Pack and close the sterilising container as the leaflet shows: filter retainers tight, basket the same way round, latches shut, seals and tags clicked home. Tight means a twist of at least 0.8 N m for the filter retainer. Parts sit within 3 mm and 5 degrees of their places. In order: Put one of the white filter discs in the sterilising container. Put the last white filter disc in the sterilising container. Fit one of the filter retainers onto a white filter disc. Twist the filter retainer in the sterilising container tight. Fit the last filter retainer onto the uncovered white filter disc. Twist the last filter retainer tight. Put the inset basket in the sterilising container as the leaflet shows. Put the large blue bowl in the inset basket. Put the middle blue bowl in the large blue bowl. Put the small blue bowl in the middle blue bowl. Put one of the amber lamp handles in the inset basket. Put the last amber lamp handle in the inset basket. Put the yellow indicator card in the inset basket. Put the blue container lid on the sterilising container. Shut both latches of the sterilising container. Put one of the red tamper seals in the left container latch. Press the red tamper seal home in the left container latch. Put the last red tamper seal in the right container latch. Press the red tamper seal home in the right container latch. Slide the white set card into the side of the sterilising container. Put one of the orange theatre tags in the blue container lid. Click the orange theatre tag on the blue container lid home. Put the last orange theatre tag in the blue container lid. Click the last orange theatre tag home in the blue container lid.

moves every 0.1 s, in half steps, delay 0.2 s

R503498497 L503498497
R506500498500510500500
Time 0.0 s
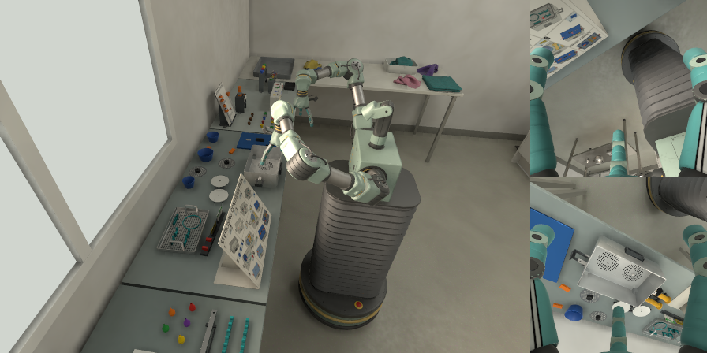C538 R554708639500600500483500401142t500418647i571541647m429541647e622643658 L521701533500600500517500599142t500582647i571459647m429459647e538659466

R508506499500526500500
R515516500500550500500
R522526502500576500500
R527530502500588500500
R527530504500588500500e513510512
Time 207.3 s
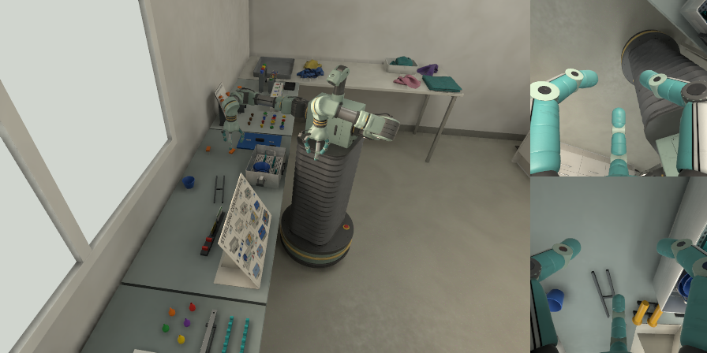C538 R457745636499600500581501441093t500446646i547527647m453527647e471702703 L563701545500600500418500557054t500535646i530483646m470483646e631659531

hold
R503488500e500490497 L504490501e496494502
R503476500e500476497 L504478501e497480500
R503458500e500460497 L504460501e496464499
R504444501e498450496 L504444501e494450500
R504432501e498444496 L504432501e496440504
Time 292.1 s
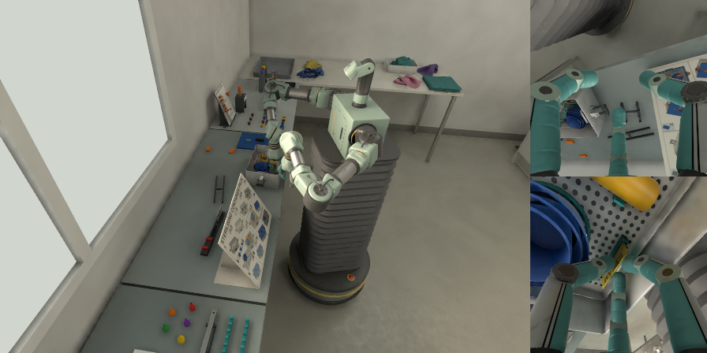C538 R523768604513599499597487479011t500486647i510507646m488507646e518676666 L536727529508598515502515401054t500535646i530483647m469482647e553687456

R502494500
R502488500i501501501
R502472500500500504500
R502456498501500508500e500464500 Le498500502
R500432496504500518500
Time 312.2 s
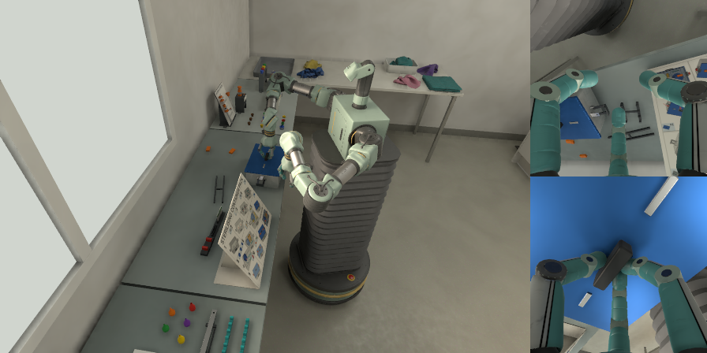C538 R511758619498600500599502485013t500476646i508506645m493506645e526669681 L536727529508598515502515401054t500535646i530483647m469482647e553688456

Rt500494501m484508501
Ri508503501m487506501
Rt500504500i505502501m497501501
Rm501499501
hold
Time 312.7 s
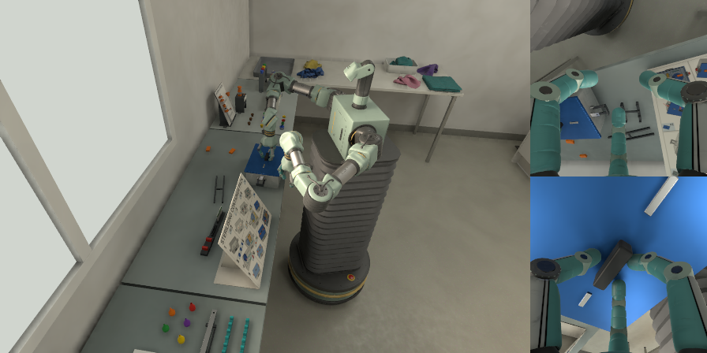C538 R511757618498600500599502485036t500469647i517511646m477513645e526669681 L536727529508598515502515401054t500535646i530483647m469482647e553688456

Rt500504500m503498501
Rt500507498i492495497m508495497
Rt500515494i482490491m517490492
R504500502t500519491i477487486m521488487
R504486502t500512494i487492492m511493493e497488492
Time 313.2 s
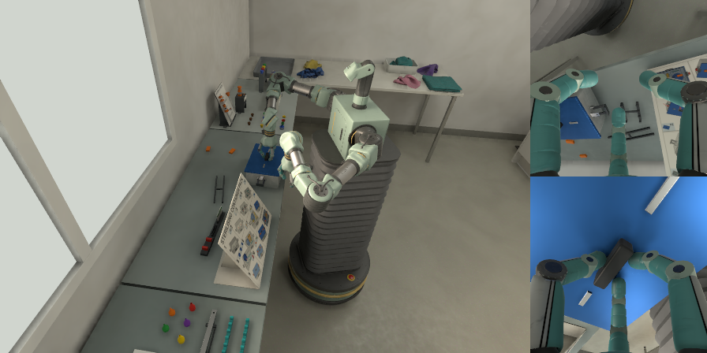C538 R510758618498600500599502485026t500477646i516509645m482510645e526669681 L536727529508598515502515401054t500535646i530483647m469482647e553688456

R504468500t500509497i498494499m501497500
R504448500t500506499i504496503m495499504
R504436500t500504499i507497504m492500504
R504434500t500503499i508497503m492500503
R502444500t500499500i506503501m497502501
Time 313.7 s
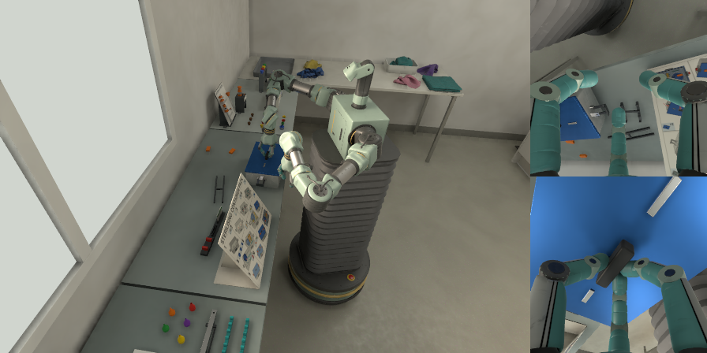C538 R511753619498600501599502485014t500479646i508507643m489507643e526667681 L536727529508598515502515401054t500535646i530483647m469482647e553687456

Rt500494502i509507502m494505502
hold
Ri505504502m496503502
hold
hold
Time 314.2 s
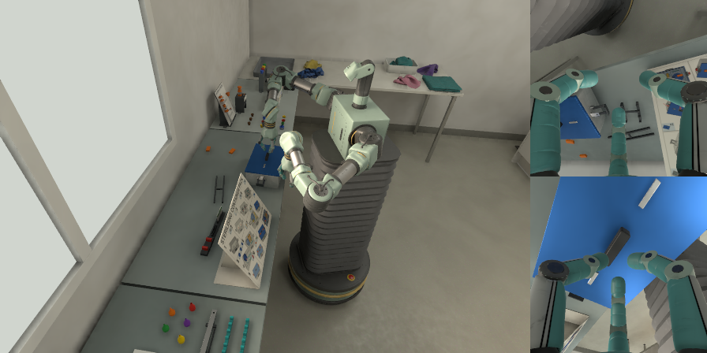C538 R511745619498600500599502485027t500478646i519510646m481510646e528661682 L536727529508598515502515401054t500535646i530483647m469482647e553688456

hold
hold
hold
R502500502
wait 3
R506498522500516500500t500495500i504502500m497502500 L487512517498502502500
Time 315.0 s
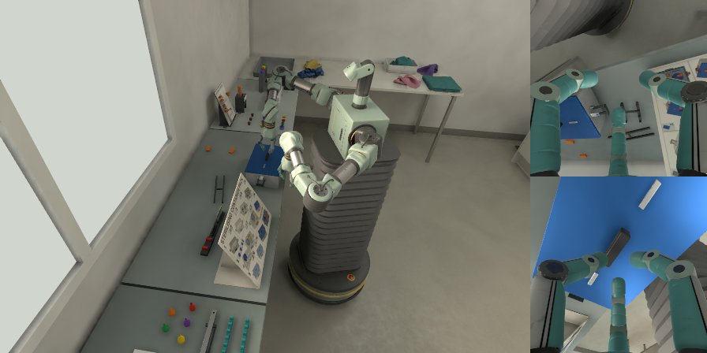C538 R511745619498600500599502485030t500477646i520511647m480511647e528661682 L536727529508598515502515401054t500535646i530483647m469482647e553688456

R510498547498536500500t500488500i510506500m490506500 L469528539498506502500
R516498587496564500500 L446550569496510504500
R520498619496586498500e589520599 L428562591495512507500
R525498642494604499500e614524608 L419572602493514507500
R525500652494614499500 L415576606493514509500
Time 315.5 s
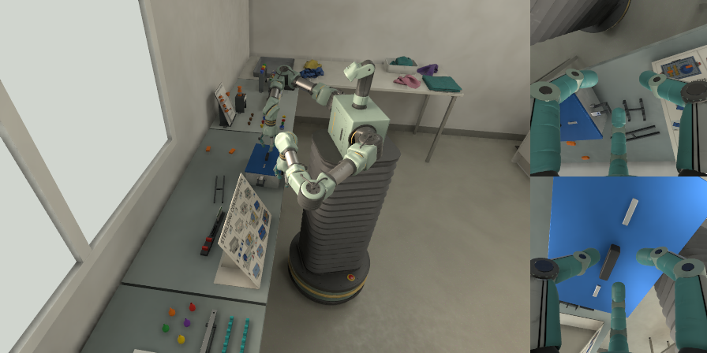C538 R512745628498600500592502461050t500467646i528516647m472516647e533663689 L529733536507599514498514401054t500535646i530483647m469482647e548690462

R527512646494622497500 L415578604495514508500
R526528634495626494500 L415578602495514508500
R519550601495618494500 L418574596495514508500
R514566567498602496500 L421568589495512508500
R509564535498576496500 L438554572497510506500
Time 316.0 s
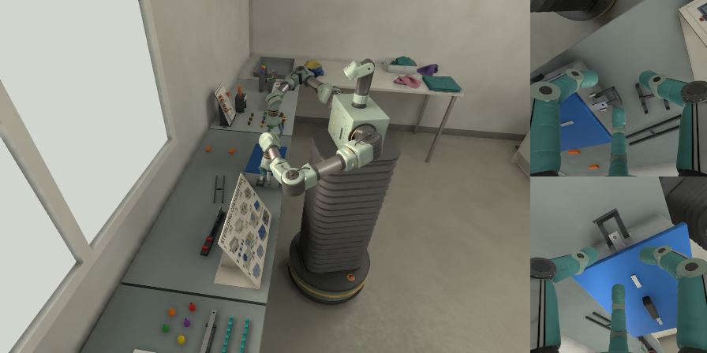C538 R517748659499600496528496404053t500465646i530517647m470517647e561670711 L510750559504600508487508401054t500535646i530483647m469482647e534696486

R505550516500552498500 L454538550496508504500
R502526504500530498500 L476520526
hold
R504500498
hold
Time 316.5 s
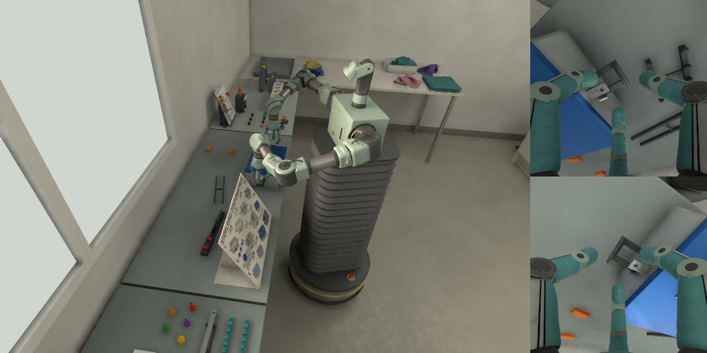C538 R518760666499600495481495402053t500465646i530517647m470517647e567676714 L499760572502600504480505402054t500535646i530483647m469482647e529699505

hold
R502516500500498502500 L504516498502498502500
R500536500 L504534496
R500552498 L506552495
R502556498e473512488 L502558496
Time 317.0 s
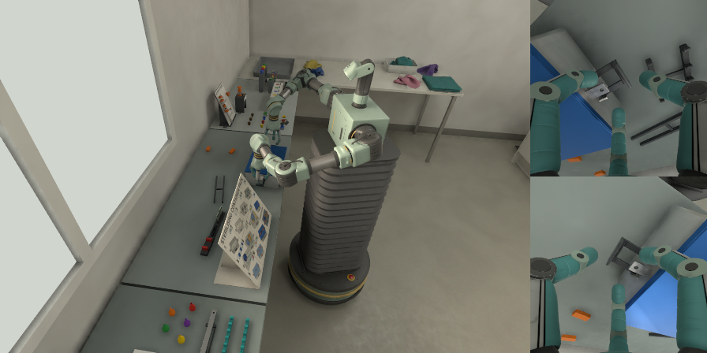C538 R518762666499600495480495402053t500465646i530517647m470517647e567676714 L499761572501600505481505402054t500535646i530483647m469482647e529700505

R502554498e473508488 L504556498
R502546500 L502548498
R502528500 L504530498
hold
R504502498
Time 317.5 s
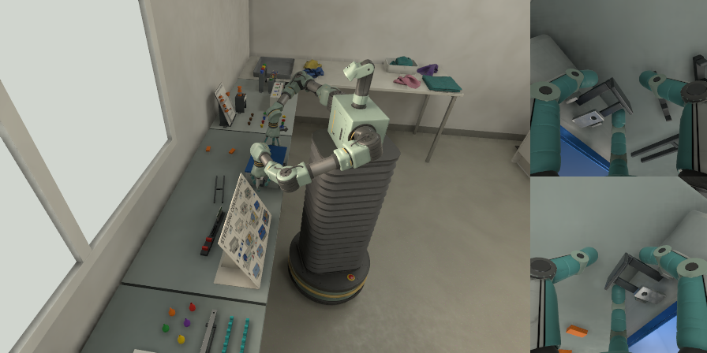C538 R518774666499600495481495402053t500465646i530517647m470517647e562679712 L499773571501600505481505402054t500535646i530483647m469482647e531708506

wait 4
R502496498
hold
hold
Rt500508500i492495500m508496500 Lt500493501i492505500m508505500
R502496498t500511500i489494500m511494500 Lt500489501i489506500m511507500
Rt500511500i489494500m511494500 Lt500488500i489506499m511507499
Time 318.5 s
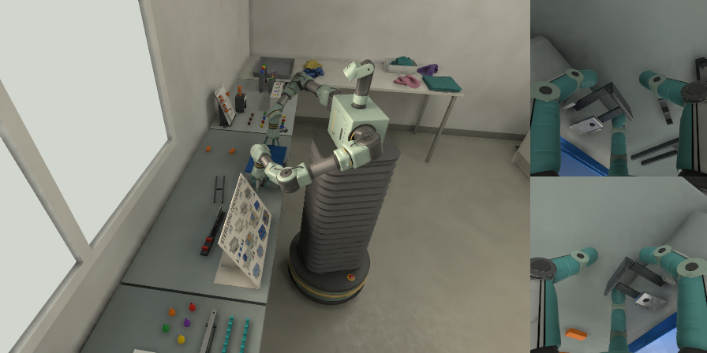C538 R518775666499600495481495402053t500465646i530517647m470517647e562679712 L499775571501600505481505402054t500535646i530483647m469482647e532709506

R502496498t500503499i495497498m505497498 Lt500496499i495503498m506503498
Rt500510496i485491492m514492493 Lt500488495i484509492m517509492
Rt500520490i472484482m526485483 Lt500479489i473516483m528516482
Rt500526485i466481474m532481475 Lt500473484i466519475m535519474
Rt500518489i475486481m523487482 Lt500483489i477513482m524513481
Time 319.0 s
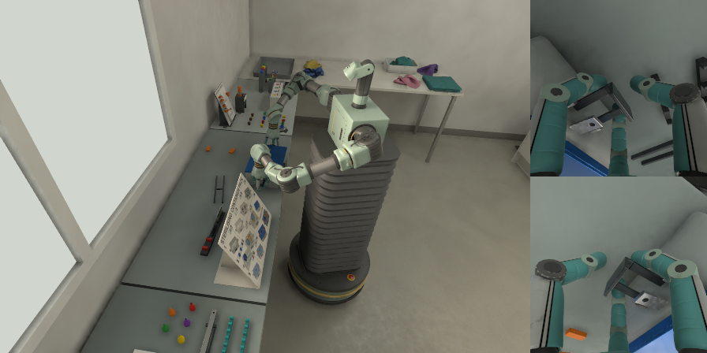C538 R518775666499600495481495402029t500477645i520511646m481511645e562679712 L499775571501600505481505402029t500522646i519489645m480489646e532709506

Rt500512495i481492489m517492490 Lt500490495i484508490m517508490
Rt500505498i488495495m510496496 Lt500496499i490504496m510503496
Rt500501501i494499499m504499500 Lt500502502i497499501m504499501
Rt500488505i514511508m485511509 Lt500512506i515489509m486489509
Rt500489505i516513509m482513510 Li517487509m485487509
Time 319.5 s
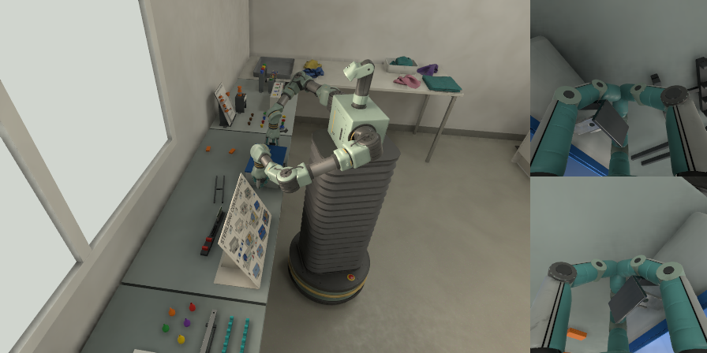C538 R518775666499600495481495402000t500491641i507501639m495502638e562679712 L499775571501600505481505402000t500509641i506499639m493499639e532709506

Ri516513508m481514509 Li517487508m484487508
Ri506504503m494504503 Li505497502m495496502
Ri498499499m502498499 Li498502499m502502499
Ri496497498m505496498 Li495504498m505504498
Rt500501500i496497498m504497498 Lt500499500
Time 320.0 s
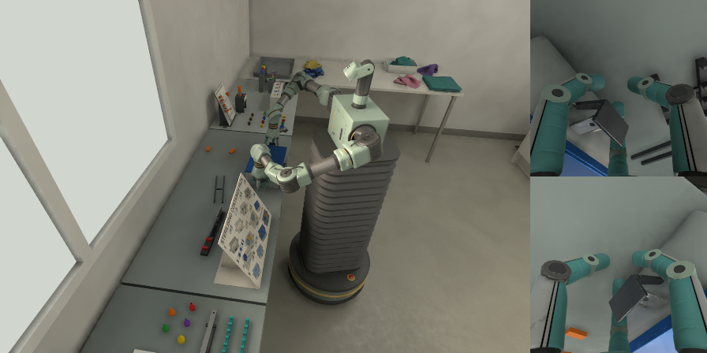C538 R518774666499600495481495402033t500480646i522514648m477514649e562679712 L499774571501600505481505402033t500520647i522486649m478486649e532709506

R504490500 L502490498m502502499
R504478502498500500500 L501478494502500500500
R502466502496500500500 L501466494504500500500
R502458500492500503500i499500500 L502460496508500499500
R502458496490500503500 L504460502512500497500
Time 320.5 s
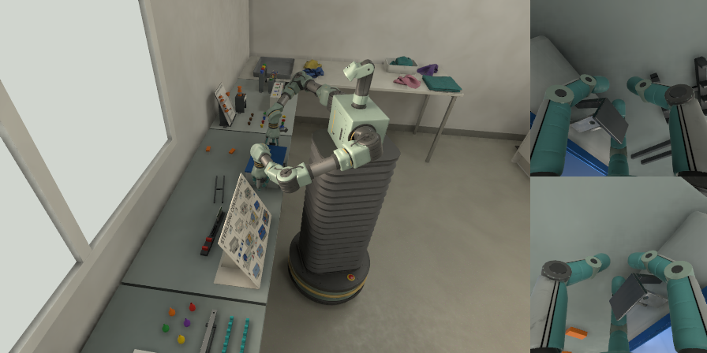C538 R518773667499600495481495402025t500480646i518510646m482511647e562679712 L499773571501600506481506402025t500520647i518489647m483490647e531709505

R501460494486500503500 L502460504516500497500
R501464492482500504500 L505464506518500496500
R499468490482500504500i498500500 L505468506518500496500
R501472488482500504500i498500500 L505474508518500496500i499500500
R501476488482500504500i498500500 L505476510520500496500m502500499
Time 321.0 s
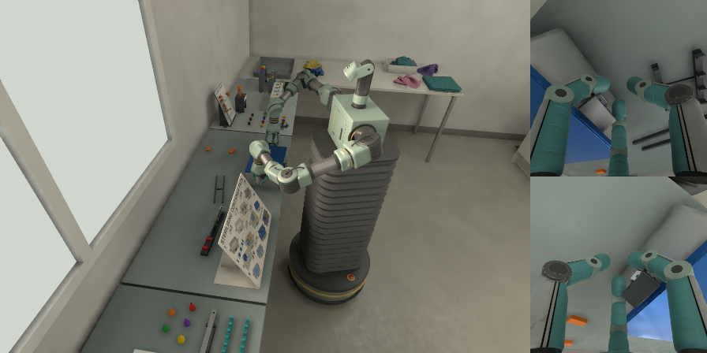C538 R518766666497599486481486403025t500481646i519510647m482510647e569678715 L499766572502599514481515403025t500519647i518490647m482490647e532707501

R499480484484500503500i498500500 L505480514516500497500
R498482476488500503500 L506482520512500499500
R498488472 L508486523m500499500
R498492472i500501500 L508492523
R498494472 L508494523
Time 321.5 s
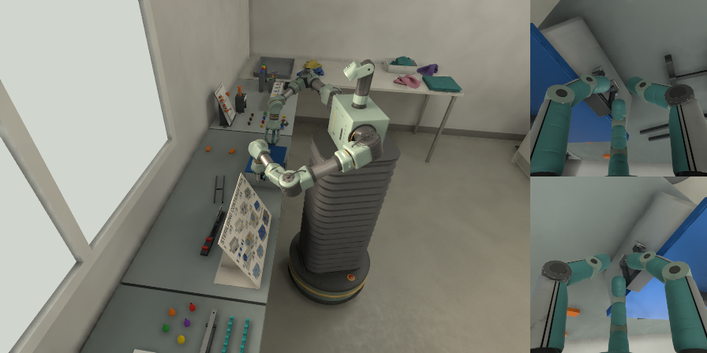C538 R517761663494597474481474405023t500481646i516509647m482510647e573678717 L500761575505596526482527405023t500519647i517490647m483490646e533708499

R498494472i501506501 L508496523
R498496474i502507501 L508496521i501494501m498494502
Ri501511502m499507502 Lm497493503
Ri502515503m499509503 L505498514m498489504
Ri502517504m498512504 Li501489503m497486504
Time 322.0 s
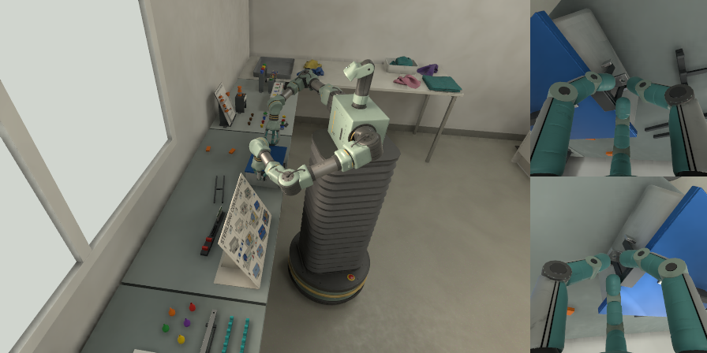C538 R516760659494596474481473406020t500480646i516500644m482501644e571678716 L500760578505596527482527405020t500520647i518498645m484498644e532709501

Ri502519504m498513504 Li501487503m497485504
Ri503521504m498515504 L507498511i501486503m496483504
R501496492i503522505m498516504 L506498503i501485503m495482504
R505496506i504524505m498518504 L503496492i501484503m495481504
R507486513i504524505m497518504 L501488484i501483503m493482505
R507470513i505521504m498518503 L500472482i500484502m494482504
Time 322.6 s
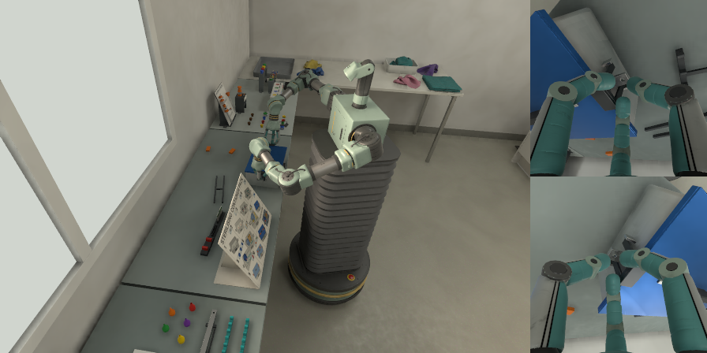C538 R516760660494596474481473406020t500480646i517502645m483503646e571678716 L500760578504596527482527405020t500519647i518496646m484496645e532708501

R505458506i504519502m499515501 L501458486i499486501m495485502
R504454500i503514501m500511500 L503454494m498489501
R504462496i501505500m501503500 L504462498i500499500m500498500
Ri497490499m501491499 Li500509499m503509498
R502490500i496487498m501489498 Li500511499m504512498
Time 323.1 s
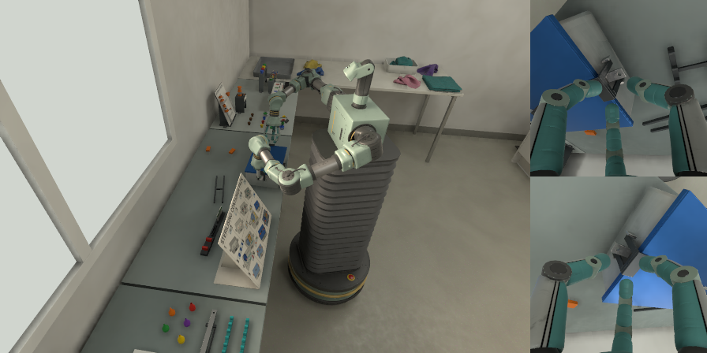C538 R517754662494596473482473406038t500480646i520526649m482523648e575677717 L500754575505596527482528406037t500520647i517478648m479477649e532705498

Ri497488498m501490498 Lm503510498
Lm502505499
R502496498i500496499
Rt500515498i510504500m490505500 L504496498i500501500
hold
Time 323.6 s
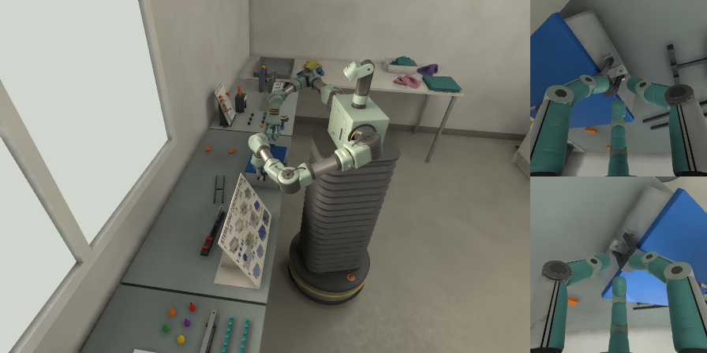C538 R517753662494596473481473406025t500480646i517511647m483511646e576677717 L500752576505596527482528406025t500520647i518489647m482489647e531704498

Ri509505500
hold
hold
hold
hold
hold
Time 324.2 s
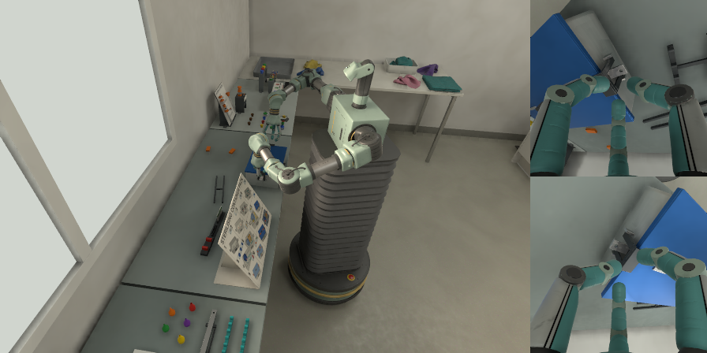C538 R517752662494596473481473406030t500495644i528516647m473516647e576677717 L500752575505596527482528406025t500520647i518490647m482490647e531704498

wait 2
R497484494502488502500 L514488475500496498500
R491466491507472505500 L526474448496492498500
R480442484511446509500 L542458410494484497500
R474422478515426513500e448466480 L554446385492480497500e517480442
R466404473517408515500 L561440370492478497500e543468392
R461392471519400512500 L565438366492476497500
R459392471519396510500 L566438362490476497500
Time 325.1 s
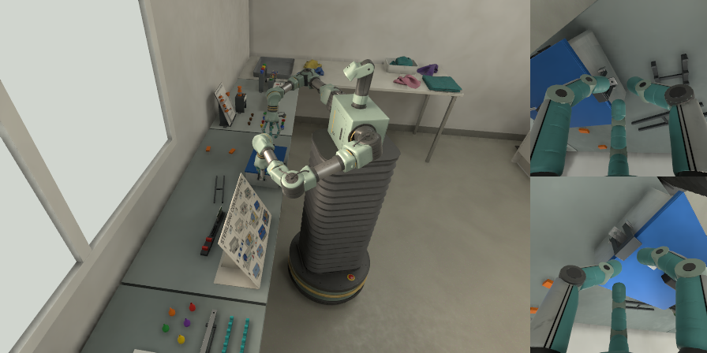C538 R514745660496597477508477403030t500495644i528516647m473516647e571674716 L505747563504597524489525404025t500520647i518490647m482490647e535701486

R462394473519396508500 L567438366490476495500
R468406477514408505500 L563440370490476495500
R474420480512422503500 L558444380490478497500
R481440486508442501500 L548454403492482497500
R487458489506460499500 L536466431494488499500
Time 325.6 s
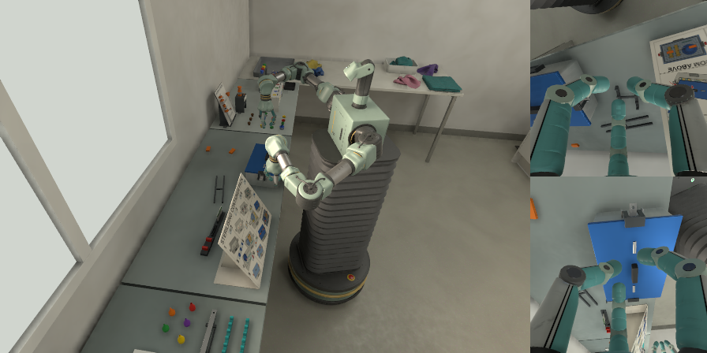C538 R505723655501599490574492434030t500495644i528516647m473516647e557662708 L519734534502598518508518402025t500520647i518490647m482490647e548692462

R493478495502478500500 L521480462
hold
hold
R502498500 L502498500
hold
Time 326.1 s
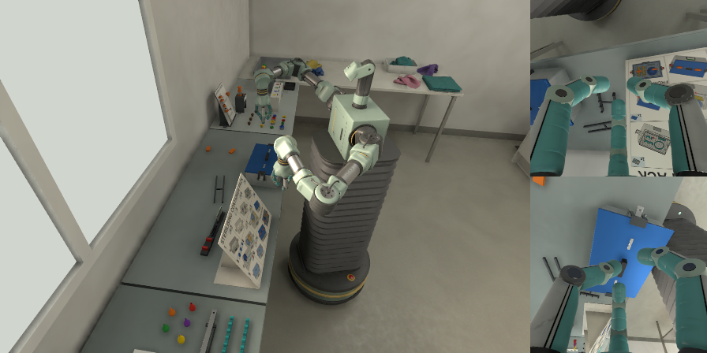C538 R502714653504600494590494458030t500495644i528516647m473516647e552656704 L526727519502599514516514402025t500520647i518490647m482490647e558686452

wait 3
R504498500
hold
hold
B502503502
B506511508
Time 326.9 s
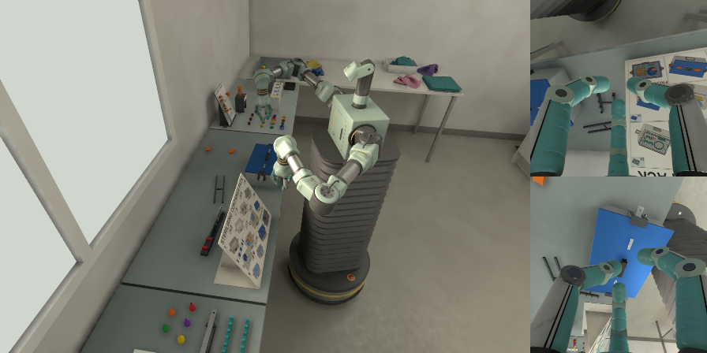C538 R502714653503600494590494458030t500495644i528516647m473516647e552656704 L526727519502599514516514402025t500520647i518490647m482490647e558686452

B513522516
R499494486 B519534524
B524543530
B528550535
B530554537
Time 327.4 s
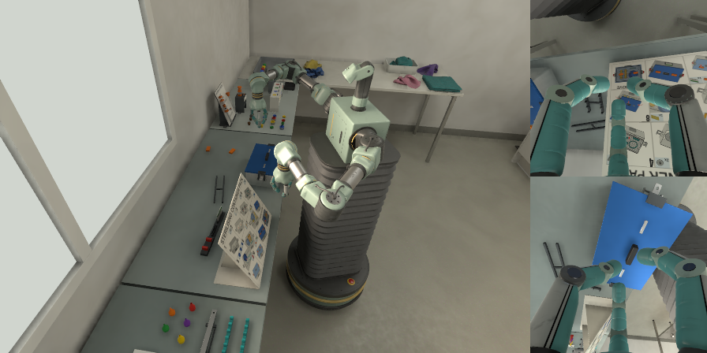C538 R494715636504600494593494463030t500495644i528516647m473516647e542656691 L524727504501599514522513403025t500520647i518490647m482490647e560686439

L506494504500500500500 B529554538
B527551536
B525545532
L505496507 B521538527
R503500508500500500500 B515528520
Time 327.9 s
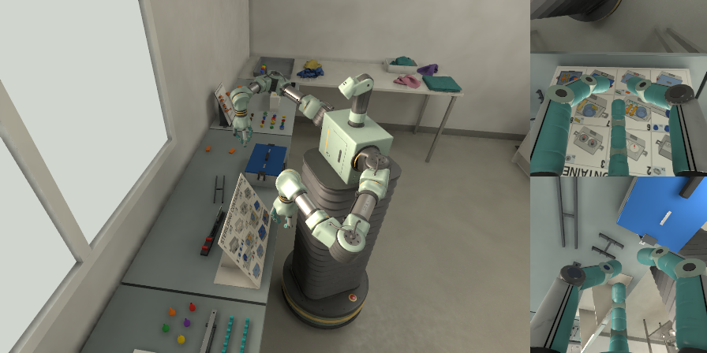C538 R476714586505600495597494476030t500495644i528516647m473516647e518656650 L525727459500599515535514407025t500520647i518490647m482490647e568686403

R501500508 B509516512
B505507505
B507507506
B515516514
B525527523
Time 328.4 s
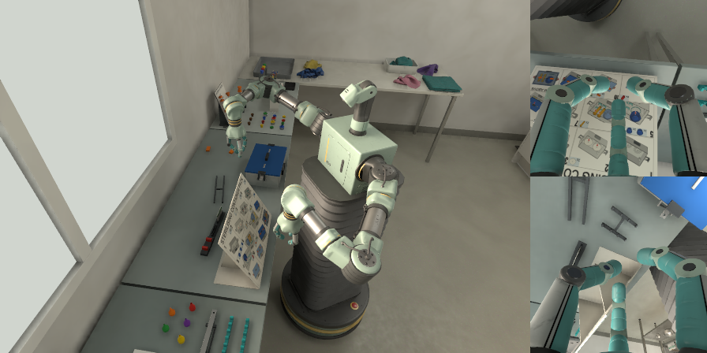C538 R471714567505600496598495481030t500495644i528516647m473516647e508656630 L527727443499599514540514409025t500520647i518490647m482490647e574686386

B533536530
B538542535
B541546538
B542546538
B540544536
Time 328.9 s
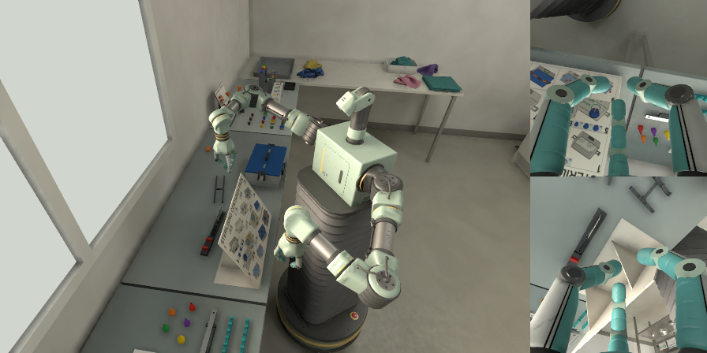C538 R459714529505600497599494492030t500495644i528516647m473516647e490655600 L527728412498599514549514414025t500520647i518490647m482490647e581686364

B535539533
B529532528
B522524521
B514515513
hold
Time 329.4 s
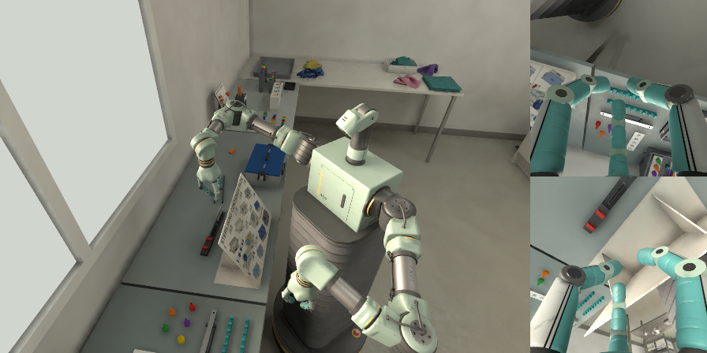C538 R450714485506600497600495504030t500495644i528516647m473516647e472656558 L532728377496599514559514421025t500520647i518490647m482490647e591686334

hold
hold
L500496504
hold
hold
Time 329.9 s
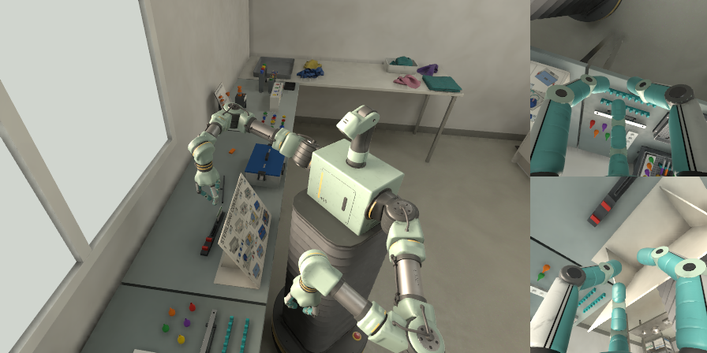C538 R449714482506600496600495505030t500495644i528516647m473516647e470656550 L533727375495599513560513421025t500520647i518490647m482490647e593686329

hold
hold
hold
hold
hold
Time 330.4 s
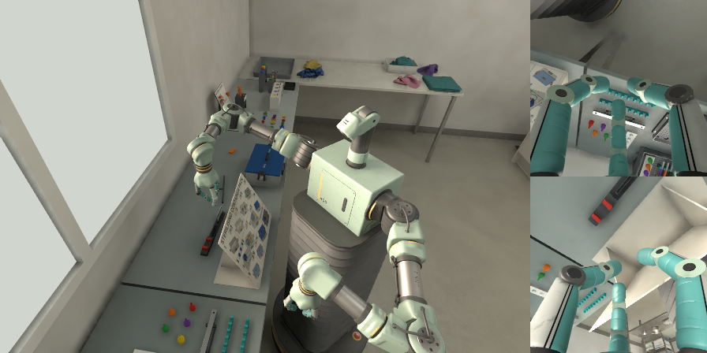C538 R449714480506600497600494505030t500495644i528516647m473516647e469656549 L532727373496599514561514422025t500520647i518490647m482490647e593686329

hold
R499516493502486501500
R495538485504470502500
R487574475506444501500
R482602466509424499500
